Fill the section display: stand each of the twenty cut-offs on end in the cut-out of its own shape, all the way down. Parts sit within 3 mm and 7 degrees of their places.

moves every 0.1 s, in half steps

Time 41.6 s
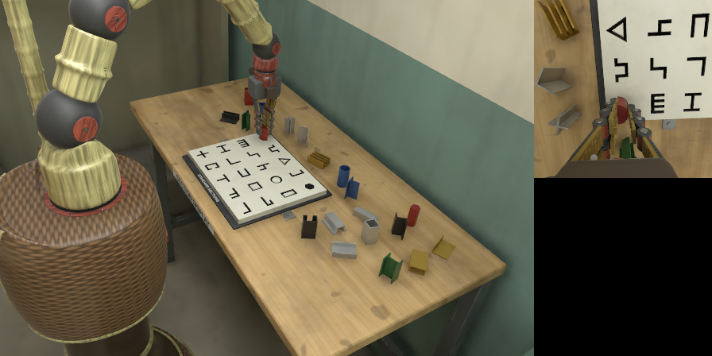C537 R506704581500600500413500451016e456559523

R498500496
hold
R498502496
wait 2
R498502496500502500510
hold
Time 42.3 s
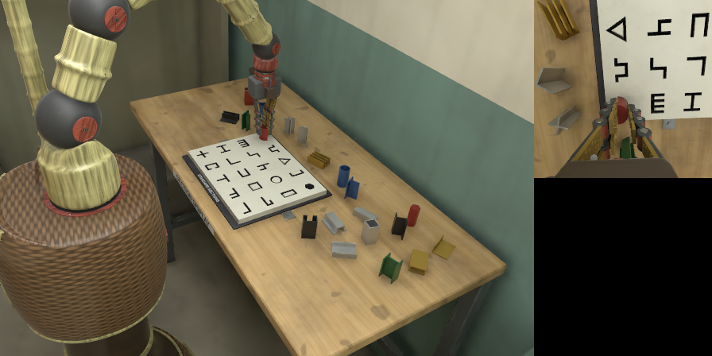C537 R506704581500600500412500452016e456559523

R498502496500500500500
hold
hold
Re510502513
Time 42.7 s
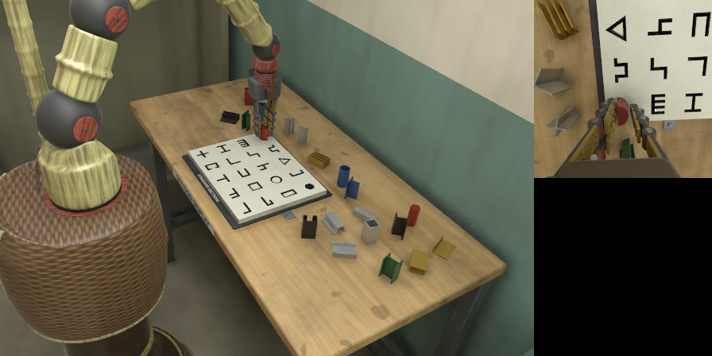C537 R506705581500600500413500451026e456560524

R497482498
R498460499
R509432507500494500515
R527414521500482500500
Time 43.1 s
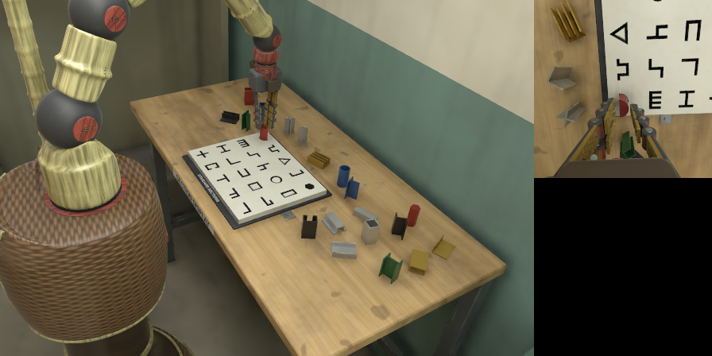C537 R507696582500600500414500449026e455556522

R553420542500468500500
R580448564500452500500
R589484571499446502500
R584510567499448502500
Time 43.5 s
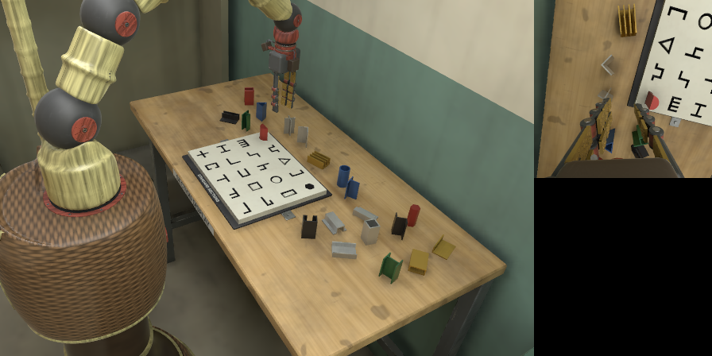C537 R522688595499600500434499425041e460561526

R560524550500462500500
R531530525501478498500
R508524506
hold
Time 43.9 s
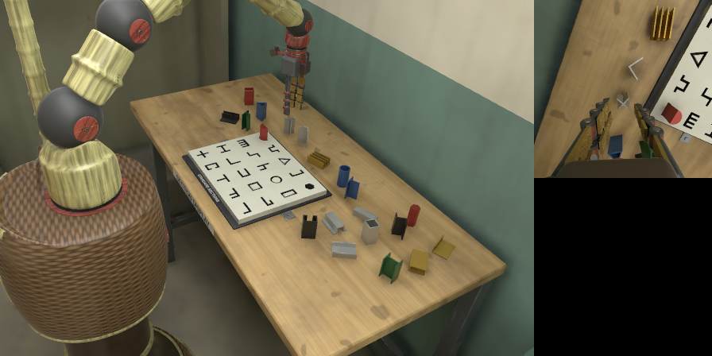C537 R528694600499600500445499416041e466570531

R498500499
R500498497501498498500
hold
hold
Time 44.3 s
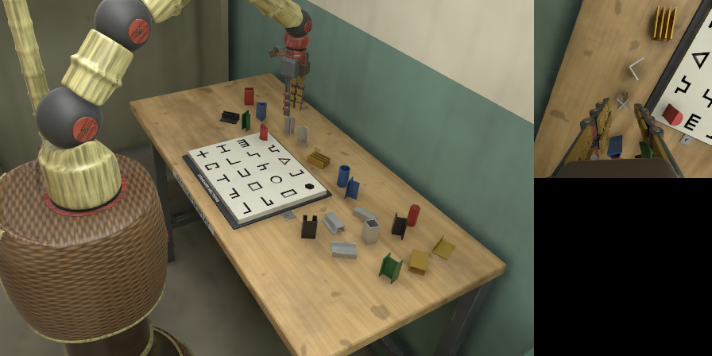C537 R528694600500600500446500416041e466571531

R498514499
R500534500
R498550499
R500546500500500500467
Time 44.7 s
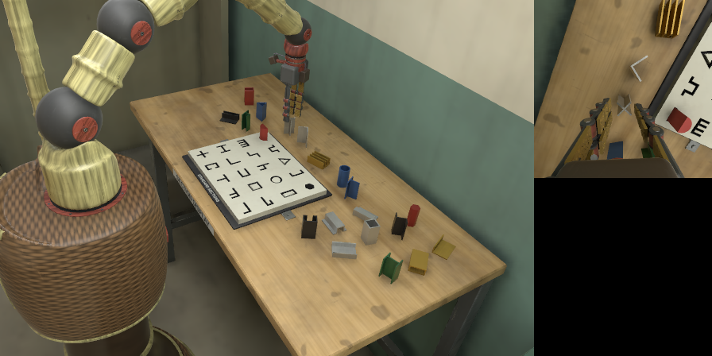C537 R528701600500600500446500416041e467574533

R500534497
R498522496
hold
hold
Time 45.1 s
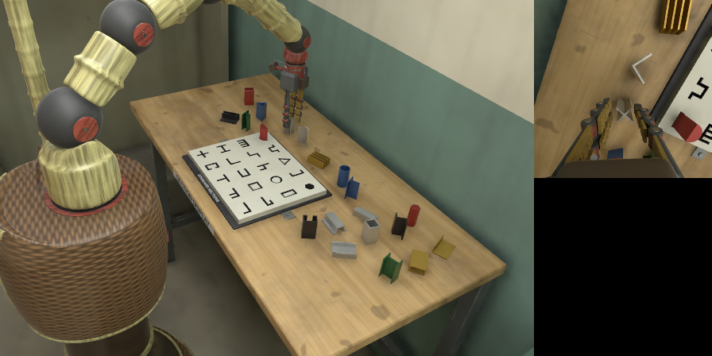C537 R528706600500600500446500416038e468577534

hold
R497496498500500500466
hold
hold
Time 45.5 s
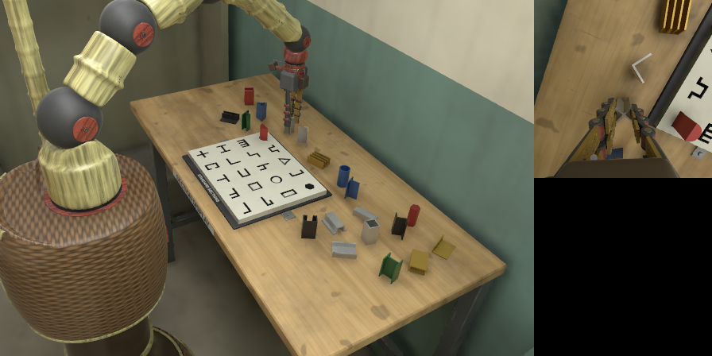C537 R528706600500600500446500416024e468577534

hold
R500496497
R500488497
R500476497
R500458497
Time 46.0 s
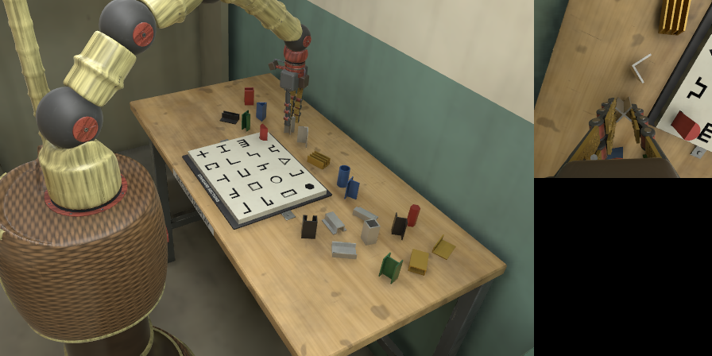C537 R528704600500600500446500416024e468576534

R498448496
R498446496
R498454496
R500470497
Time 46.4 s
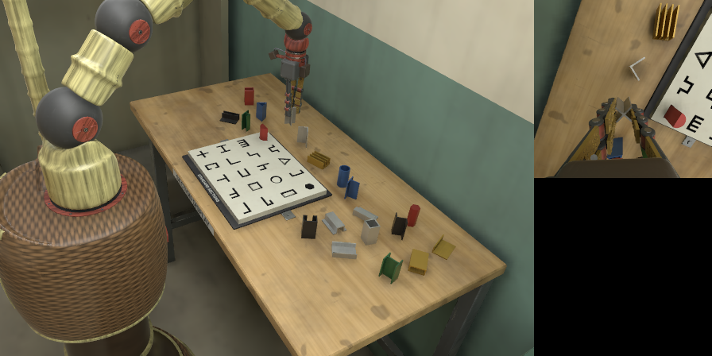C537 R528695600500600500446500416024e466571532

hold
hold
hold
hold
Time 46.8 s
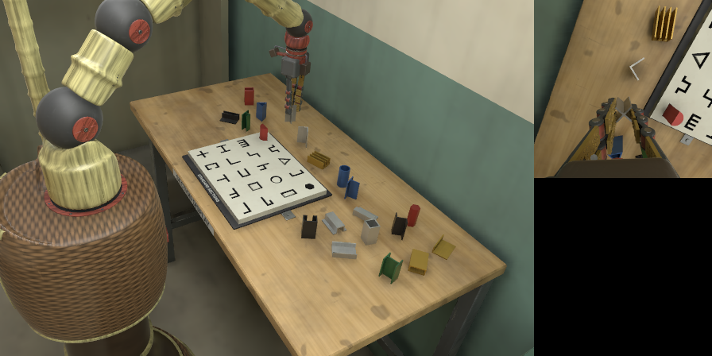C537 R529694600500600500446500416024e466571532

R487482490
R472468480500496500500
R446454465500494500500
R424454447500490500500
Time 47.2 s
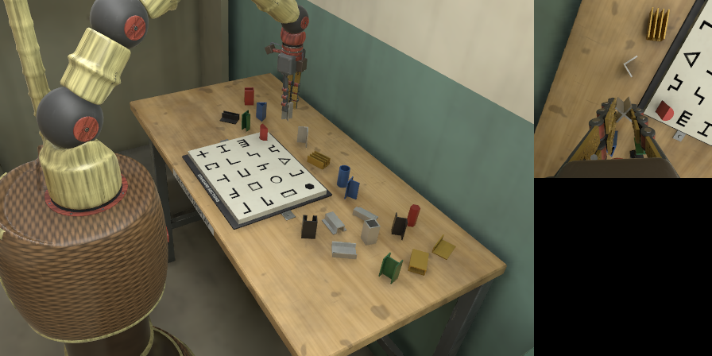C537 R524689597500600500448500415024e462565528

R408462436500490500500
R401472431499488502500
R397484430499488502500
R397490430499486502500
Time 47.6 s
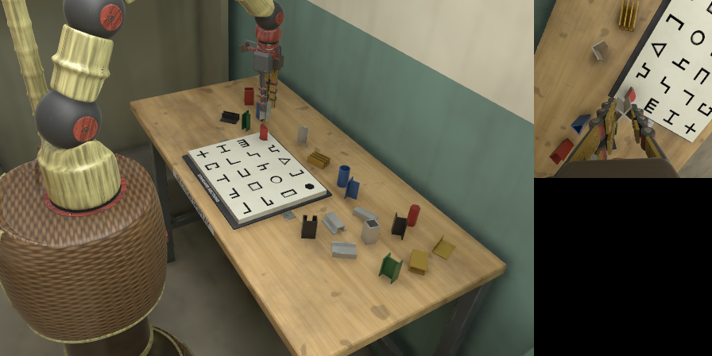C537 R507684586501600501454501411024e450550519

R395496429499486502500
R395498429498488503500
R393502429498488503500
R395506429499488502500
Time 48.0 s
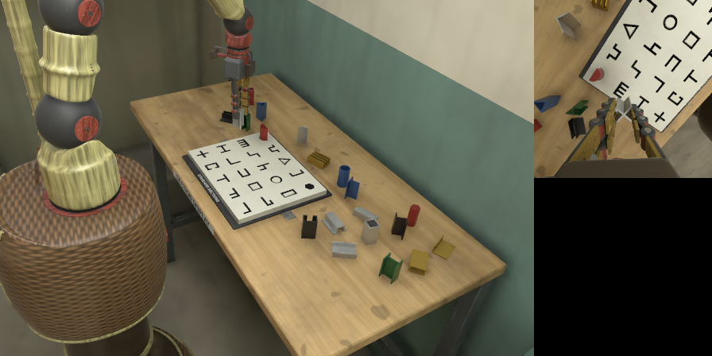C537 R484684571500600500463500407024e438540509

R398514432499488502500
R404522434499488502500
R417528444499490502500
R435534456500492503500
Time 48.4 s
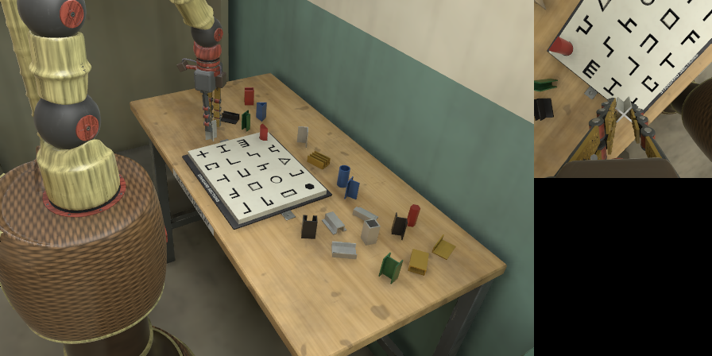C537 R465688558501600500471500404024e428536503

R462536474
R486534489
R498524496500500500500
R500514497
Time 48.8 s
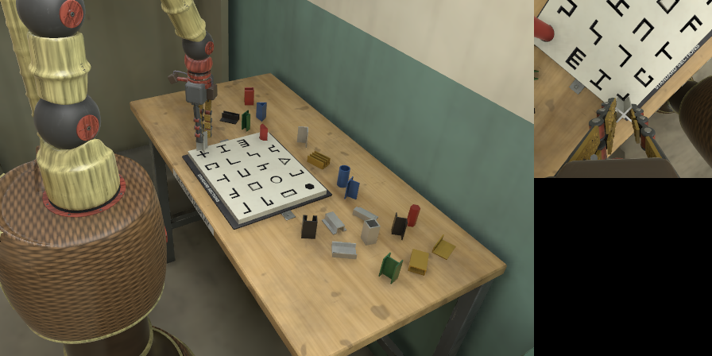C537 R460695555499600500472499404024e429538505

hold
hold
hold
hold
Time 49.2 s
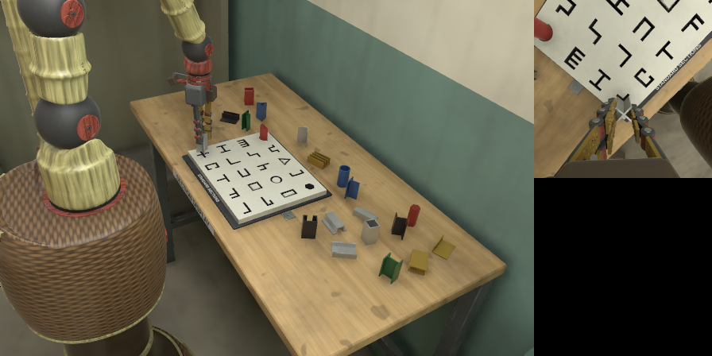C537 R460696555500600500472500404024e429539505

hold
hold
R501500498
R501504498
R501510498
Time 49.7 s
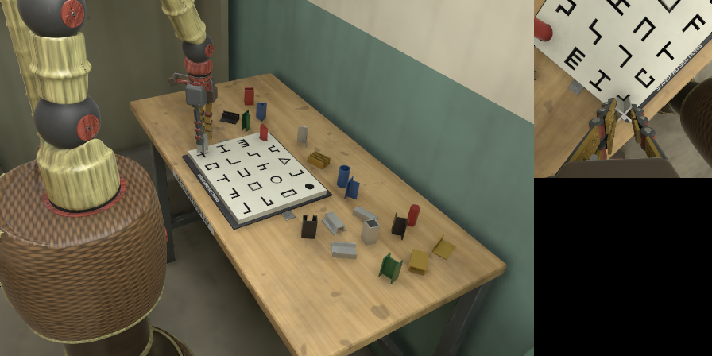C537 R460697555500600500472500404024e430539506

R498514499
R498518499
R497520498
R500520497
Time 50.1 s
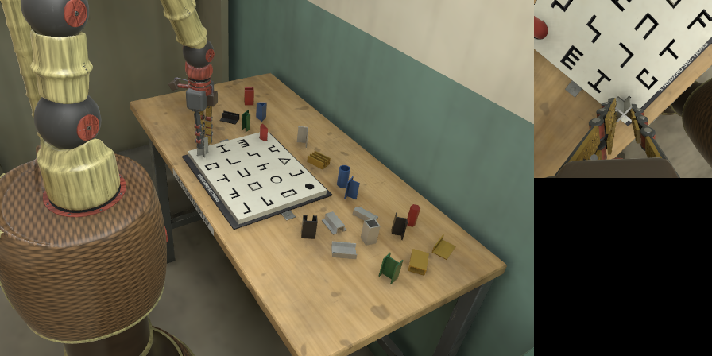C537 R460701556500600500472500404024e431541508

R500516497
R500508497
hold
hold
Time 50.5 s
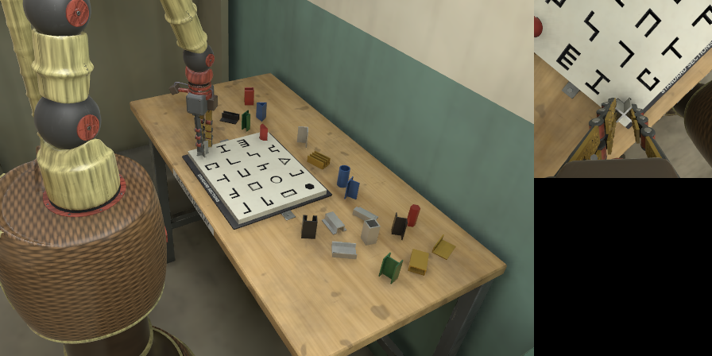C537 R460703555500600500472500404024e432543510

R500500497
R500502497
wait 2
R498504499500500500510
hold
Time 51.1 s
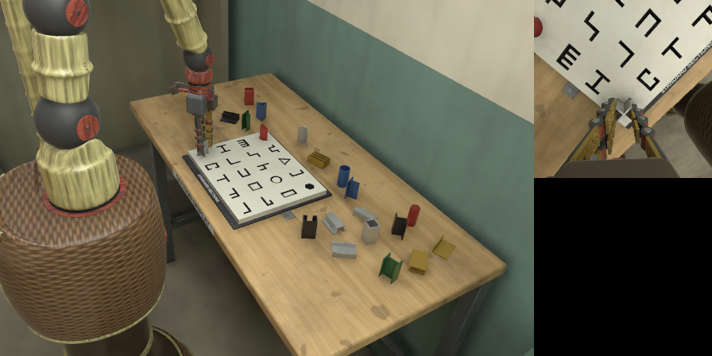C537 R460703555500600500472500404024e432543510

hold
hold
R500498497
hold
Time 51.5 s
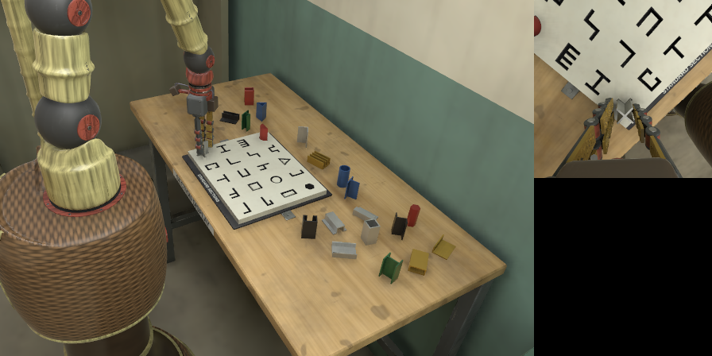C537 R461704556500600500472500404034e433543511

R497482495
R498460496
R500436513498500496500
R502420540496500489500
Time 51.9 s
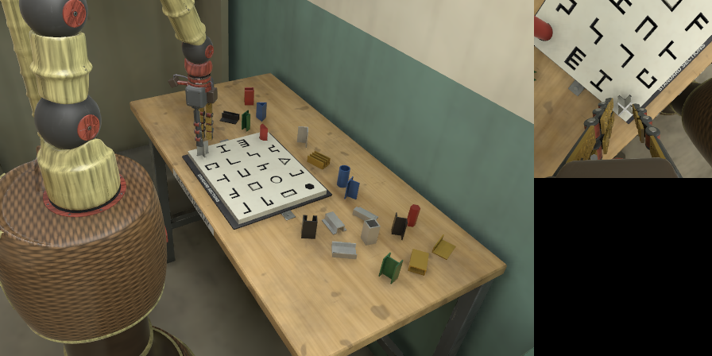C537 R461696557502600499472500404034e430540507

R501426575493500479500
R504446608492502471500
R504470629491502467500
R504486636489502466500
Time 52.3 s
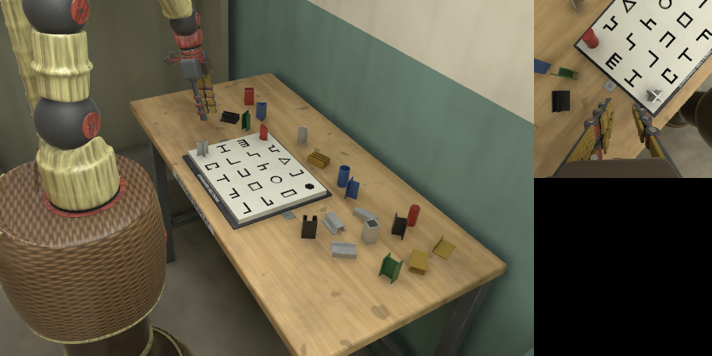C537 R461687579521598493471499404034e423540514

R504494633490502464500
R503500631492502463500
R503512631493500464500
R503528628492500465500
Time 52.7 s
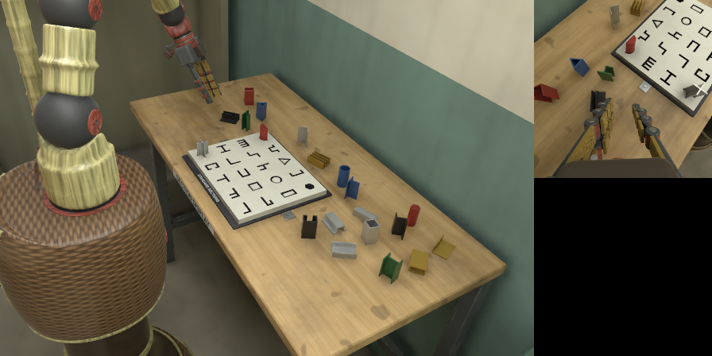C537 R462688606543589486470499405034e418553535

R504544613492500468500
R505554593494500472500
R508554560497500482500
R514546527499500489500
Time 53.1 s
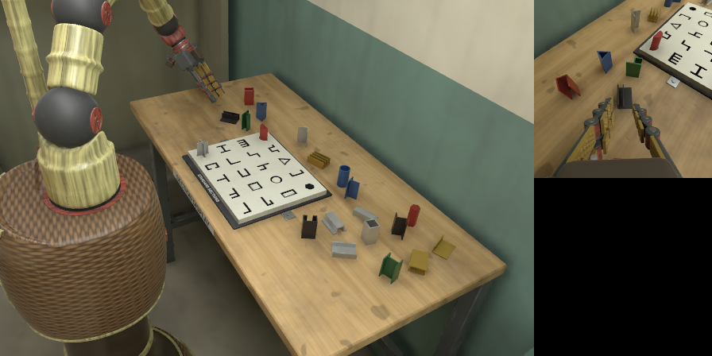C537 R462698623556580481469499405034e414574554

R516528505501498496500
hold
hold
hold
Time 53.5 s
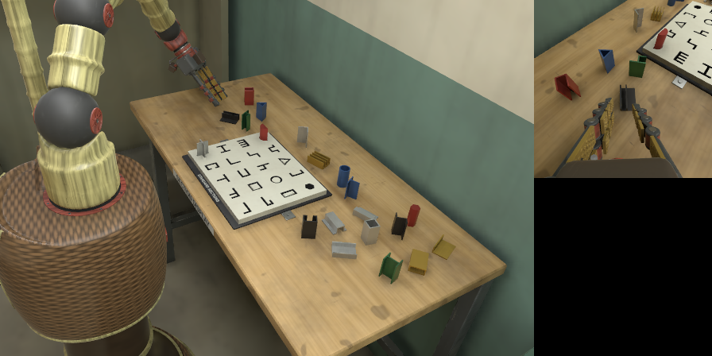C537 R465702624558579481469500405034e415577556

hold
R500498497
hold
R505504494500502500500
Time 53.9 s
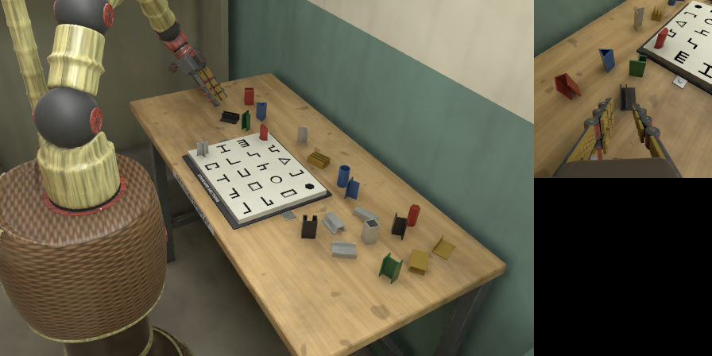C537 R465702624558579481470500405034e415578556

R515518491500504500500
R523532487500504500500
R527538488
R524532489500500500474
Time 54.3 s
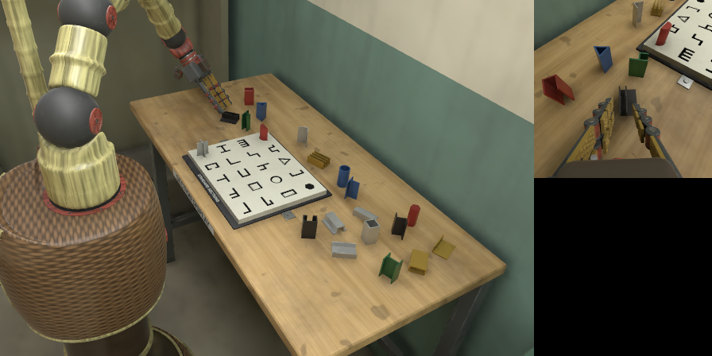C537 R469709622558579480467500405034e417581558

R516520490
R509510492
hold
hold
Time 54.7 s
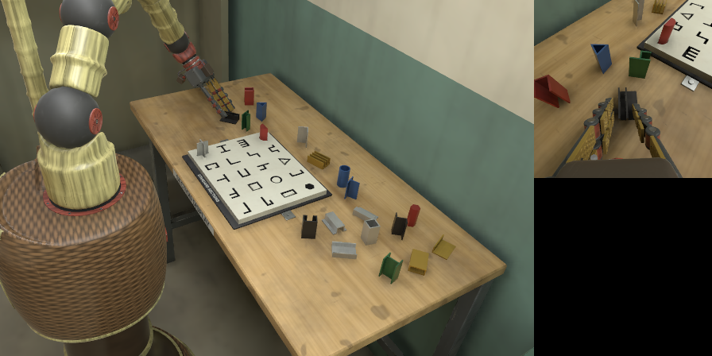C537 R471712621558579480468499405034e419584558

hold
hold
hold
R500496497500500500469
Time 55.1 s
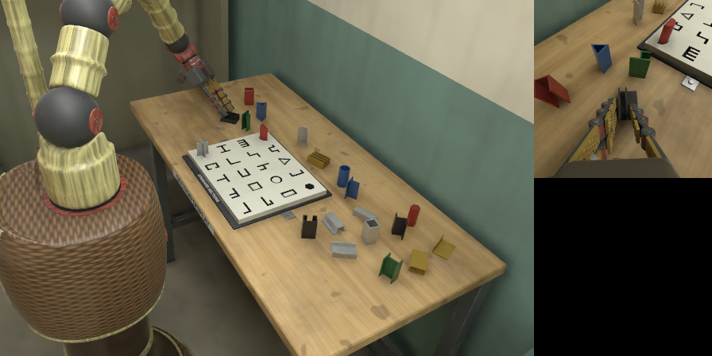C537 R471712621558579480468499405020e419584558

hold
Re503502512
hold
R498490496
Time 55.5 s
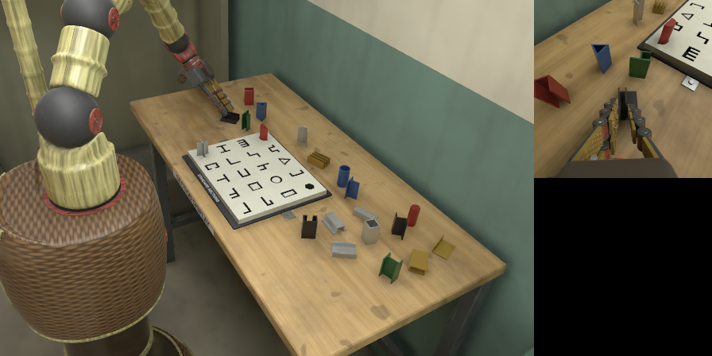C537 R471712621558579480468499405016e419583559

R498482496
R500466497
R500452497
R500446497
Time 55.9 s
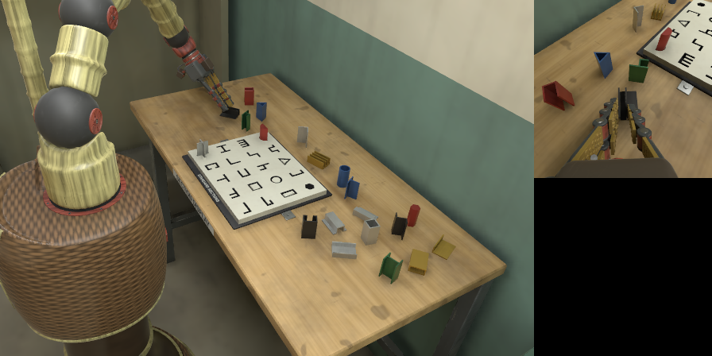C537 R471705621558579480468499405016e419579557

R500450497
R500462497
hold
hold
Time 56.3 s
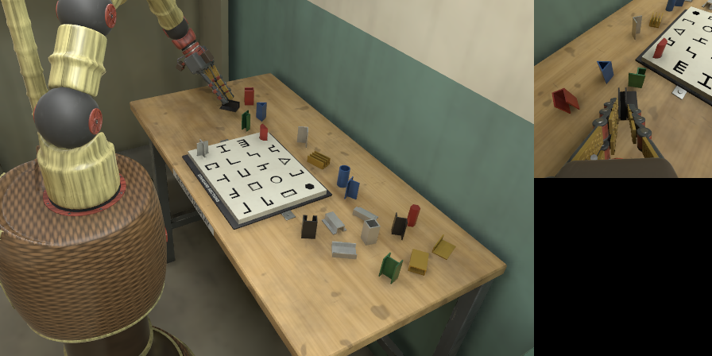C537 R471700621557579480468499405016e419575555

hold
hold
R494482488504504508500
R493472474508508519500
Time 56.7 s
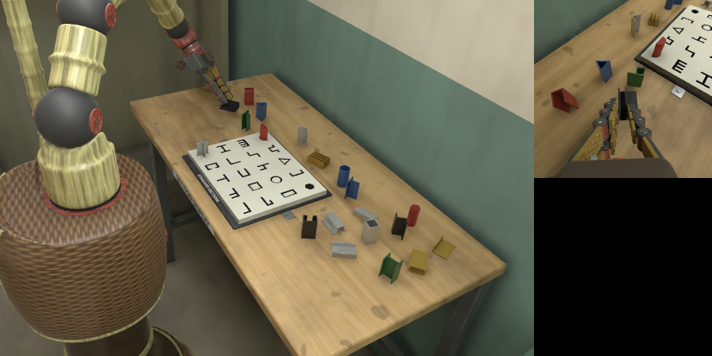C537 R471699620555581480466499406016e419574554

R491464454517516537500
R487470436523522552500
R485474426530526562500
R481480421532526566500
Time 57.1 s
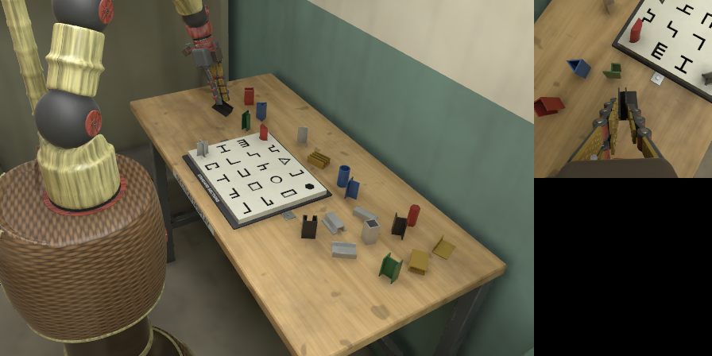C537 R469694608521597490453501412016e427559540

R482486424534526563500
R481490428533524557500
R481496431534524553500
R480500433535522549500
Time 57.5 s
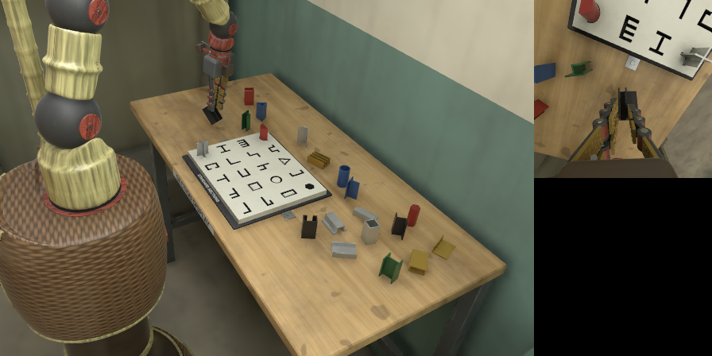C537 R465692595483598513439500421016e437549523

R481504431537522547500e552496442
R481506431539522544500e555508447
R479512427542524547500
R476518427545524546500
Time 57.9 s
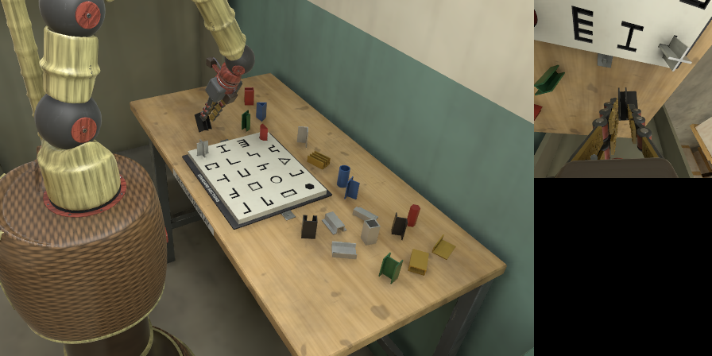C537 R461694581460581542427499431016e446549511

R478524434544522541500
R482532445539518531500
R488538467523512519500
R494536488
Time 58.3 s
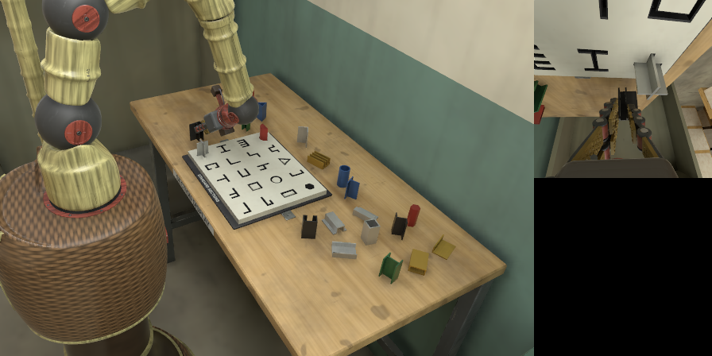C537 R459701572452561563420500440016e459560504

R498528499500500500500
R498520499
R498512496
R498506496
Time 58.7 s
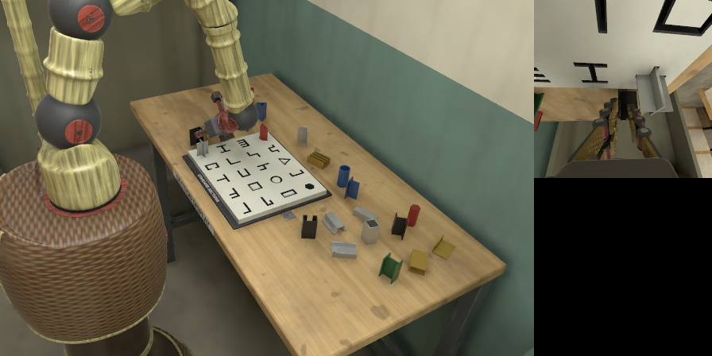C537 R459705572452562562420500439016e461564506

R498502496
R500500497
hold
hold
R500500497500500500517
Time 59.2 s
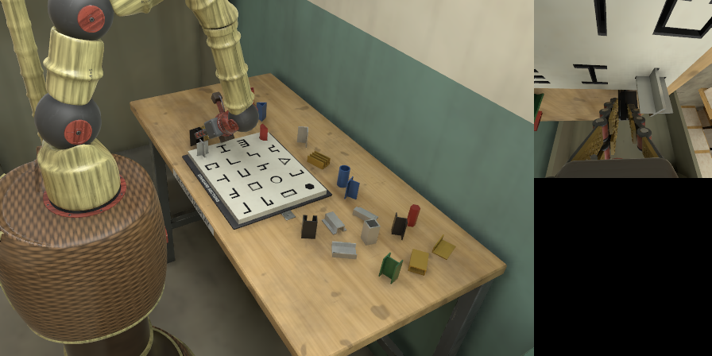C537 R459706572452561563420500439016e462565506

hold
hold
hold
hold
